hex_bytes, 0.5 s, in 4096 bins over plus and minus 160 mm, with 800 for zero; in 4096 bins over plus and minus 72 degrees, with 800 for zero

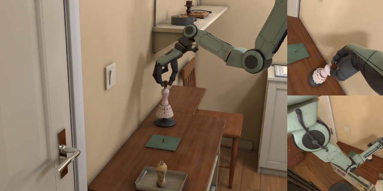R 111 501 1688, 0 100 1, -99 0 -17, 18, tips 20 38 148, 31 75 149, 8 75 148, -14 51 68. Camera 713, 0 32 95, 100 -1 0

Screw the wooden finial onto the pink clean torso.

80480E7F380280ABB2F96800800800800800800800800800800800800
